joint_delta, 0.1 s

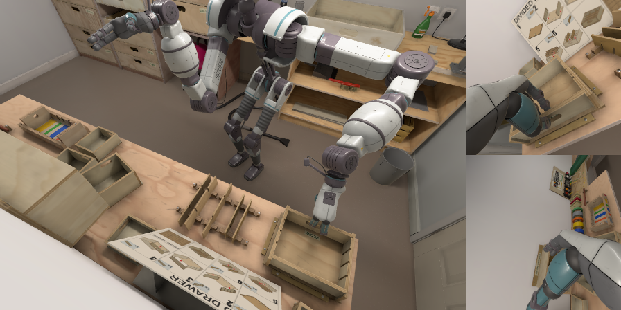R joints 70 -21 -4 132 -11 -91 96, 731 -38 538, 72 69 8, 67 -67 -32, 119, tips 21 -14 152, 30 130 154, 6 130 155. L joints 105 104 -94 107 53 -46 44, 525 762 86, -5 17 -98, -91 -42 -3, 5, tips 23 -42 153, 37 -66 154, 5 -69 154. Torso joints 420. Base. Camera 982 756 849, -46 -44 -77, -71 70 3

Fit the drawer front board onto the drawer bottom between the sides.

R500499497497498502501500t500500500 L495496490487512520498495t502469487i492519491m501509496 B500500500
